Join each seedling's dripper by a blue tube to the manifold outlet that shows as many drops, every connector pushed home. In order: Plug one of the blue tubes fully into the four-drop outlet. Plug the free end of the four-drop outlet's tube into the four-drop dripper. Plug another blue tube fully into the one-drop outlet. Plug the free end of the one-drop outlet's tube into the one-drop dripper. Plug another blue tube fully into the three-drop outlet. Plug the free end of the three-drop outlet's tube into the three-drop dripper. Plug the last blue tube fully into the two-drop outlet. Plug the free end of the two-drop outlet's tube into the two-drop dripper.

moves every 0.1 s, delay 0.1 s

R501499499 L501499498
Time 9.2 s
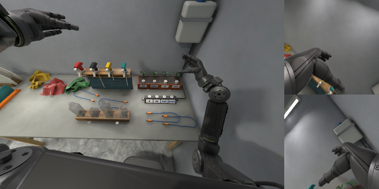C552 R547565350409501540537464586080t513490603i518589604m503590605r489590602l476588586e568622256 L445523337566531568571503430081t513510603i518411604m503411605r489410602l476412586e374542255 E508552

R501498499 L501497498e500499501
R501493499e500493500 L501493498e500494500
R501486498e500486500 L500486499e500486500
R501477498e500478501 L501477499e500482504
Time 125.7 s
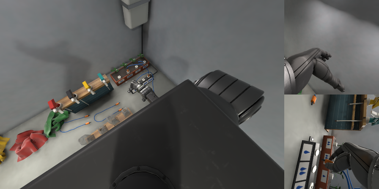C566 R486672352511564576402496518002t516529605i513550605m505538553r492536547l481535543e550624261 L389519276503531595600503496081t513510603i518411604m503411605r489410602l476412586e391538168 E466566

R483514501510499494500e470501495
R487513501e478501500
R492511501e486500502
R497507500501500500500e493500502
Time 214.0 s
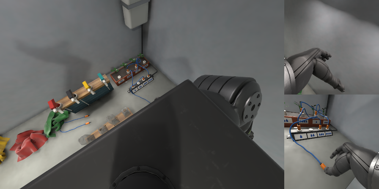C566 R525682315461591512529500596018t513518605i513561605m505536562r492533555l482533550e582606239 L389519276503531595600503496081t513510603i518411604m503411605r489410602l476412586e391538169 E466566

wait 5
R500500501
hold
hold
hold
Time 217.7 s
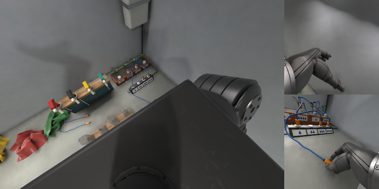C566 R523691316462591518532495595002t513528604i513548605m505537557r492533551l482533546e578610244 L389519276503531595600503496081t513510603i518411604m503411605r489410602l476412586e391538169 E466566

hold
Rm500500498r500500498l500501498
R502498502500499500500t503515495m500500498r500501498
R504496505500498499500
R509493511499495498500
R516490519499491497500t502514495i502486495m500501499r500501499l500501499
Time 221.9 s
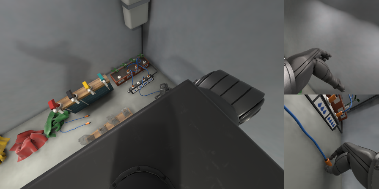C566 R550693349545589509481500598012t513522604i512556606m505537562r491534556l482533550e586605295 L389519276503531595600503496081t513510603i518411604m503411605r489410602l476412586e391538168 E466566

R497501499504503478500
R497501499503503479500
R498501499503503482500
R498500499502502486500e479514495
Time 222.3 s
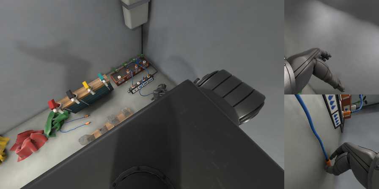C566 R550693349566575510484500599012t513522604i512556606m505537562r491534556l482533550e577611295 L389519276503531595600503496081t513510603i518411604m503411605r489410602l476412586e391538168 E466566

hold
R500500499501501496500
hold
R501500500
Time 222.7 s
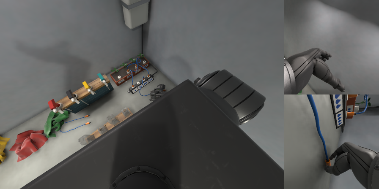C566 R550693349571570510485500599012t513522604i512556606m505537562r491534556l482533550e574613293 L389519276503531595600503496081t513510603i518411604m503411605r489410602l476412586e391538168 E466566

hold
hold
R502500499502498501500e503500495
R503501498503496503500e507500491
R503501497505494504500
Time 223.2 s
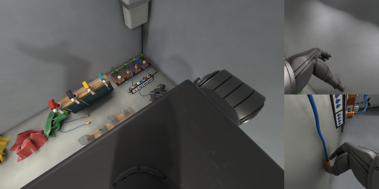C566 R550693349571570512485499599012t513522604i512556606m505537562r491534556l482533550e574614293 L389519276503531595600503496081t513510603i518411604m503411605r489410602l476412586e391538168 E466566

R503501498505494504500t500503500i501495500e509499489
R502500499504496503500t500505500i501493500
R502501499i501493500e502502490
Rt500504500i501493499e499503491
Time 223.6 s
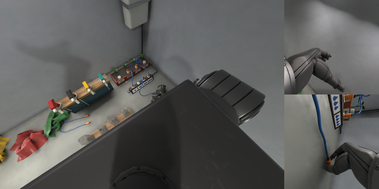C566 R550693349567572519479493598006t512525604i513551606m505537562r491534556l482533550e576613289 L389519276503531595600503496081t513510603i518411604m503411605r489410602l476412586e391538169 E466566

Rt500504500i500493499
Rt501503499i500495498
R501500500t502509497i501490496m501500498r500500498l500500498e499501496
R501497500i502490496m501500497e501501494
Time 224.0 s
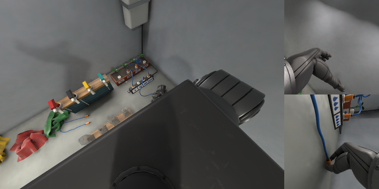C566 R550693349567572519479493598004t512526604i513548605m505537562r491534555l482533550e576614288 L389519276503531595600503496081t513510603i518411604m503411605r489410602l476412586e391538169 E466566

R501491500t502508498i501493498r500500497e504500492
R500483499m500500497l501500498e507499489
R500478499t501507498r500500498e509498487
R500479499m500500497r500500498l501500498e508498486
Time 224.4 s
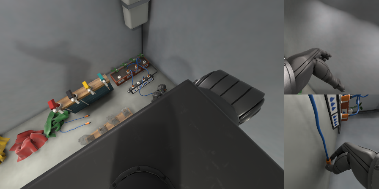C566 R550689349567572519479493598004t512526604i513548606m506537558r492534552l483533547e578614284 L389519276503531595600503496081t513510603i518411604m503411605r489410602l476412586e391538169 E466566

R501483500e505499489
R501490500m500500497r500500498l500500498e503500493
Rr500500498e501500496
Rr500501498l500501499
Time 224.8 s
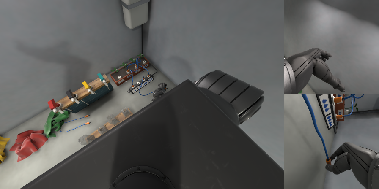C566 R550685349567572519479493598004t512526604i513548606m506537555r492534550l482533545e579614281 L389519276503531595600503496081t513510603i518411604m503411605r489410602l476412586e391539169 E466566

Rm500500499
hold
hold
R500492501500500502500t501511497i502489496r500501499l500501499e503499494
R500484502499500505500t501513496i502487495m500500499e506498488
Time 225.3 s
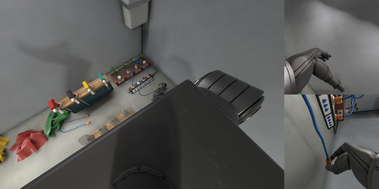C566 R550684349566572520479493598003t512526604i513548606m506537554r492535549l482534544e579614281 L389519276503531595600503496081t513510603i518411604m503411605r489410602l476412586e391538169 E466566

R498470505498501511500t501514496i502486495r500501498e510496482
R497459509497502516500e515493484
R496453512497503520500l500500499e519489492
R495454515497503522500t503516494i503484493
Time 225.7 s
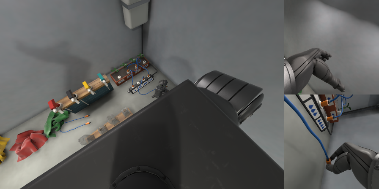C566 R549675351557581516481493598003t512527604i513548606m506537554r492536547l482535543e582613277 L389519276503531595600503496081t513510603i518411604m503411605r489410602l476412586e391538168 E466566

R493459516497503523500t503519493i504481491m500501499
R492464518497503523500t503522492i504479490
R492468519497503523500t504524490i505477488
R491472519497503524500t504527488i505474486r499501500
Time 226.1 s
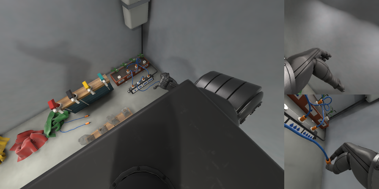C566 R545661357531594511487493599003t512527604i513547605m506538553r492536547l482535543e589608278 L389519276503531595600503496081t513510603i518411604m503411605r489410602l476412586e391538169 E466566

R491475519497503524500t505528487i506473485
R490477520497503524500t504521492i504480491
R490479522498503524500t503513496i502487495r500500499l500501500
R489481523498504524500
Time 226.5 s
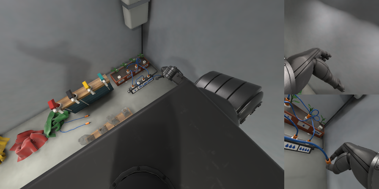C566 R541654363508599507492494599003t512527604i513547606m506538553r491536547l482535543e591606280 L389519276503531595600503496081t513510603i518411604m503411605r489410602l476412586e391538169 E466566

R488482524498504524500
R487484525498504523500e499497515
R486486527498503523500e497498517
R485487529499503524500
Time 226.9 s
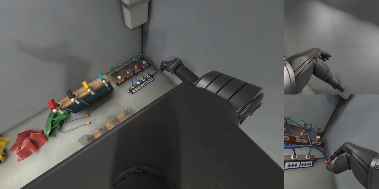C566 R536648371481598504498495600003t512527604i513548606m506538553r491536546l481536542e591605284 L389519276503531595600503496081t513510603i518411604m503411605r489410602l476412586e391538169 E466566

R483489532499504524500t503516494i503484493
R480492535499504524500t503519493i504481492
R476496540499505523500t503522491i504479490
R473499545499505523500t504524490i505477488
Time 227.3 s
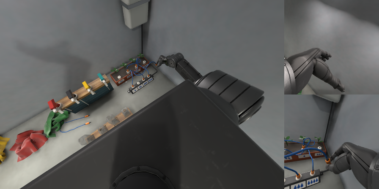C566 R529645382455589504503497600003t512527604i513547606m506538553r491536546l481536542e587606291 L389519276503531595600503496081t513510603i518411604m503411605r489410602l476412586e391538168 E466566

R471505549500505521500t504527488i505474486
R469511550500505518500t505528487i506473485
R469519549500505515500
R470525546500505512500
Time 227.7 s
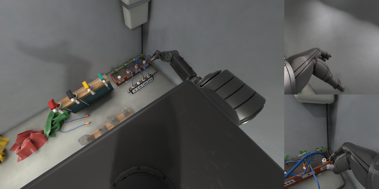C566 R517647400434575506510500600002t510528604i514547605m506538553r491536546l481536542e573608305 L389519276503531595600503496081t513510603i518411604m503411605r489410602l476412586e391538168 E466566

R475530539500504508500
R479532531501503505500
R485531521
R490528514
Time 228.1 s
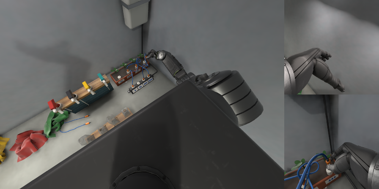C566 R509657412428569509513501599002t510528604i513547605m506538553r491536546l481536542e558607316 L389519276503531595600503496081t513510603i518411604m503411605r489410602l476412586e391538168 E466566

R495522508
R497515504t508527487
R499508501
hold
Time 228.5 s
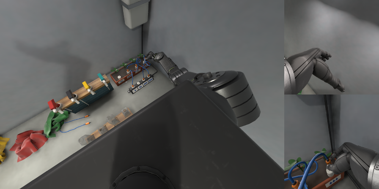C566 R508663415428569509513501599002t510528604i513547605m506538553r491536546l481536542e551605320 L389519276503531595600503496081t513510603i518411604m503411605r489410602l476412586e391538168 E466566

Rt507524490i505476488
Rt506516494i503484493
Rt506513496i502488495
hold
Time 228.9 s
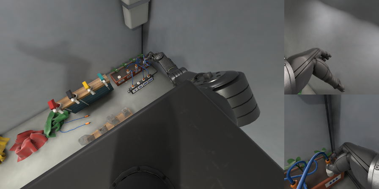C566 R508664415428569509514501599003t513527604i514548606m506538553r491536546l481536542e550605320 L389519276503531595600503496081t513510603i518411604m503411605r489410602l476412586e391538168 E466566

Rt504513496
Rt502514496
hold
hold
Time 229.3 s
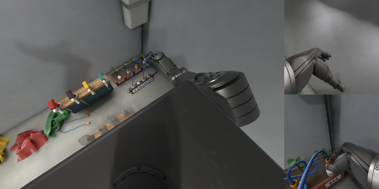C566 R508664415429569509514501599004t514526604i513547605m506538553r491536546l481536542e550605320 L389519276503531595600503496081t513510603i518411604m503411605r489410602l476412586e391538168 E466566

hold
hold
R500499498
hold
hold
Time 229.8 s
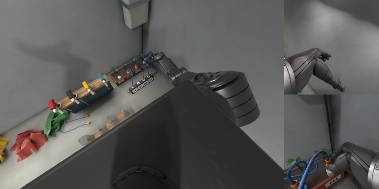C566 R508664414428569509514501599004t513527604i513547605m506538553r491536546l481536542e550605320 L389519276503531595600503496081t513510603i518411604m503411605r489410602l476412586e391538168 E466566

R501498498
hold
hold
hold
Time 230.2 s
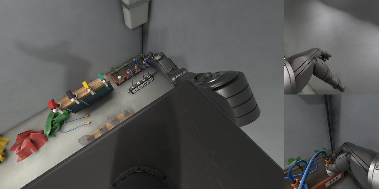C566 R508663414429569509513501599004t513527604i513547605m506538553r491536546l481536542e551605320 L389519276503531595600503496081t513510603i518411604m503411605r489410602l476412586e391538168 E466566

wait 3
R500501500
R500502500
R500504500
R501505500t501514495
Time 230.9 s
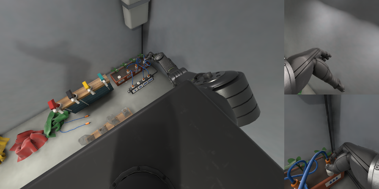C566 R508664415428569509513501599004t513527604i513547605m506538553r491536546l481536542e549605320 L389519276503531595600503496081t513510603i518411604m503411605r489410602l476412586e391538168 E466566

R501504500
R500503500
R500501500
hold
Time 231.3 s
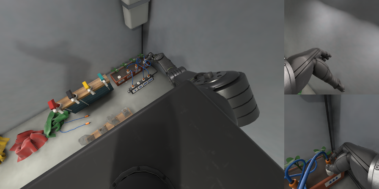C566 R508665415428569509513501599003t512527604i513548605m506538553r491536546l481536542e548604321 L389519276503531595600503496081t513510603i518411604m503411605r489410602l476412586e391538168 E466566

hold
hold
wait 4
R500499498
hold
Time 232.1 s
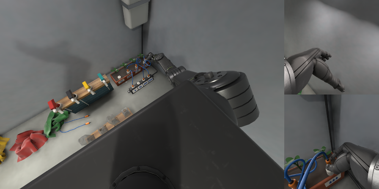C566 R508666415429569509514501599003t512527604i513548605m506538553r491536546l481536542e547604322 L389519276503531595600503496081t513510603i518411604m503411605r489410602l476412586e391538168 E466566

hold
R501500498
R501501498
hold
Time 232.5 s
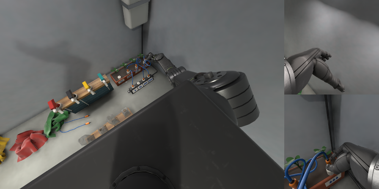C566 R507666415429569509514501599003t512527604i513548605m506538553r491536546l481536542e548604321 L389519276503531595600503496081t513510603i518411604m503411605r489410602l476412586e391538168 E466566

R500501499
hold
hold
hold
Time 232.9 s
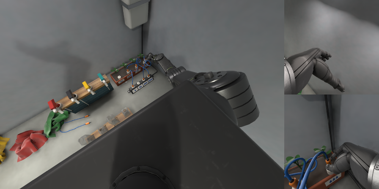C566 R507666415429569509513501599003t512527604i513548605m506538553r491536546l481536542e547604322 L389519276503531595600503496081t513510603i518411604m503411605r489410602l476412586e391538168 E466566

R501500499
hold
hold
R501501499t503517494i502485494
R501502500t503520492i503482492
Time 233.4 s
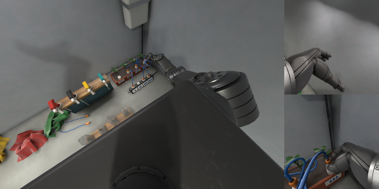C566 R507666415429569509513501599003t512527604i513548605m506538553r491536546l481536542e547604322 L389519276503531595600503496081t513510603i518411604m503411605r489410602l476412586e391538168 E466566

R501504500t504523490i504479490
R501505500t504526488i505476488
R501506500t504528487i504473485
R501506499t503530485i505470483
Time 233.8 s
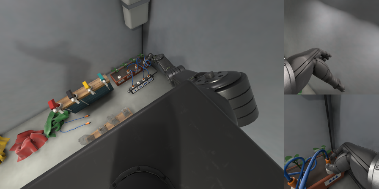C566 R508667415428569509514501599002t514528604i514548605m506538553r491536546l481536542e545603324 L389519276503531595600503496081t513510603i518411604m503411605r489410602l476412586e391538169 E466566

R501505499499500500500
hold
hold
hold
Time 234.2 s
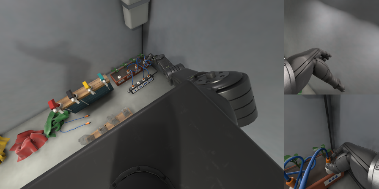C566 R508668415428569509514501599002t515528604i514548606m506538553r491536546l481536542e544601325 L389519276503531595600503496081t513510603i518411604m503411605r489410602l476412586e391538169 E466566

hold
R501501499
R501500499t501523490i504476488
Rt500508498i501491497
Rt500499500i500501500
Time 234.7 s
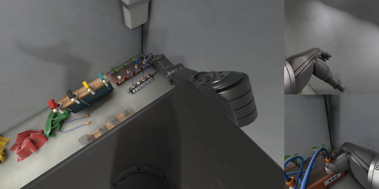C566 R508668415428569509514501599002t515528604i514548606m506538553r491536546l481536542e544602324 L389519276503531595600503496081t513510603i518411604m503411605r489410602l476412586e391538169 E466566

Rt500499500i500501500
R500500498t500499500i500502500
Rt500499500i500502500
Rt499495500i499507500m500500501r500499501l500499501
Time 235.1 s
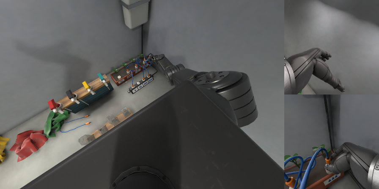C566 R508668415428569509514501599006t515526604i514550606m506538553r491536546l481536542e545602324 L389519276503531595600503496081t513510603i518411604m503411605r489410602l476412586e391538168 E466566

Rt498492500i499508500m500499505r500497503l501497502
Rt498492500m500499504r500500504l501497504
Rt499497500m500499506r500499503l501499505
R501498499t500502500m499501503r500500505l500500503
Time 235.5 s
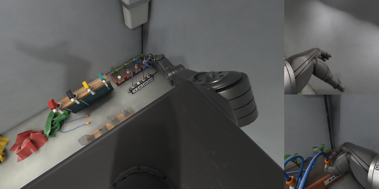C566 R508668415428569509514501599017t513518604i513558606m506537557r491535550l482533545e545602323 L389519276503531595600503496081t513510603i518411604m503411605r489410602l476412586e391538168 E466566

R501496499t500503500m499500504
R501494499m500499503r500500504l500500501
R501489498t499501500m500499503r500500502l501500501
R500485498500500499500l501500501
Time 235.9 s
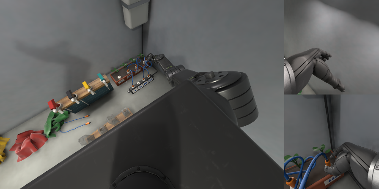C566 R508668415428569509514501599015t513520604i513559606m505537561r492534554l482533548e546603323 L389519276503531595600503496081t513510603i518411604m503411605r489410602l476412586e391538168 E466566

R500485498499500493500l500500501
R499488498499500487500l500500501
R499492498498500482500l500500501
R499493498498500480500
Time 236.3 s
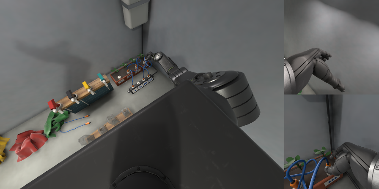C566 R508664414433574508514501599014t513521604i513559606m505536562r492534555l482533549e552604320 L389519276503531595600503496081t513510603i518411604m503411605r489410602l476412586e391538168 E466566

R500493499497500479500
R500493500497501478500
R501494500498501479500
R501495500498501480500
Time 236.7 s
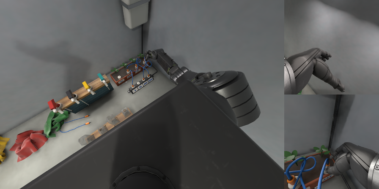C566 R508662414455589505514501599014t512521604i513559606m505536562r492534555l482533550e552604321 L389519276503531595600503496081t513510603i518411604m503411605r489410602l476412586e391538168 E466566

R501496499499500485500
R501496500499500489500
hold
hold
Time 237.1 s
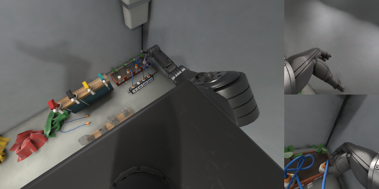C566 R509661414471596504515500599014t512521604i513559606m505536562r492534555l482533550e550603322 L389519276503531595600503496081t513510603i518411604m503411605r489410602l476412586e391538168 E466566

hold
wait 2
R499500498t500501500i500497499
R497500497t500504499i500493498m500500499r500500499
R495501496t500501500i500496499m500501500r500500501
